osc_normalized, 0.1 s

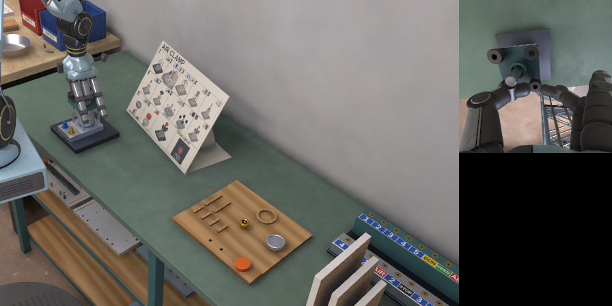R 402 277 166, 0 0 -100, 3 -100 0, 17, tips 0 -21 158, 30 112 167, 0 19 160, -30 108 169. Camera -99 -1224 1187, 48 63 -61, 84 -54 10

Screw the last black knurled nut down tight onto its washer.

[0.000, 0.000, 0.000, 0.000, 0.000, 0.000, 0.98, 0.000, -0.031, 0.012, 0.000, -0.006, 0.000, 0.000, 0.044, 0.025, 0.000, 0.006, -0.008]
